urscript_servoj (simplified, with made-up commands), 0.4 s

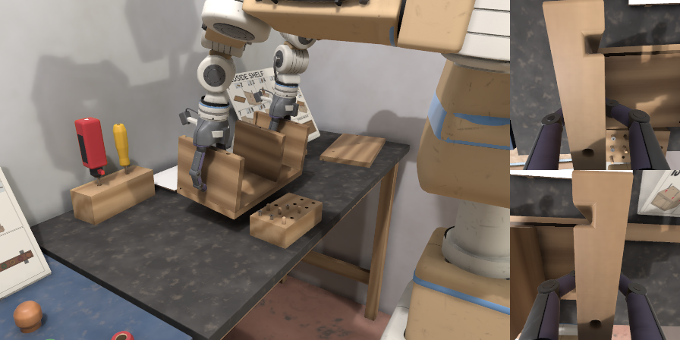R joints 98 4 -114 61 -67 9 -120, 516 -144 107, 16 0 -99, 0 -100 0, 8, tips 0 -13 144, 0 12 145. L joints 97 4 -112 61 -69 8 -121, 513 139 106, 15 0 -99, 0 -100 0, 8, tips 0 11 145, 0 -14 145. Torso joints 504. Base. Camera 1 724 430, 52 -78 -36, -83 -56 0
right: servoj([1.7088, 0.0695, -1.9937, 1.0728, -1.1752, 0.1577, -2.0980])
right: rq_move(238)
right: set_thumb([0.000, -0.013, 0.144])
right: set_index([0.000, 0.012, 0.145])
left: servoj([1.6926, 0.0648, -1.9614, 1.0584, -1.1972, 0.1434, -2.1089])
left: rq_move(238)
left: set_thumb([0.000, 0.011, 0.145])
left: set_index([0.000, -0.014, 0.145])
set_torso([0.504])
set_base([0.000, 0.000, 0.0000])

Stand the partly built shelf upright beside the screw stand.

right: servoj([1.6307, 0.0565, -2.0277, 1.0251, -1.1096, 0.1247, -2.1167])
right: rq_move(255)
right: set_thumb([0.000, 0.023, 0.119])
right: set_index([0.000, -0.038, 0.101])
left: servoj([1.6132, 0.0405, -1.9987, 0.9988, -1.1308, 0.1135, -2.1269])
left: rq_move(255)
left: set_thumb([0.000, -0.025, 0.119])
left: set_index([0.000, 0.037, 0.102])
set_base([0.000, 0.000, -0.0001])
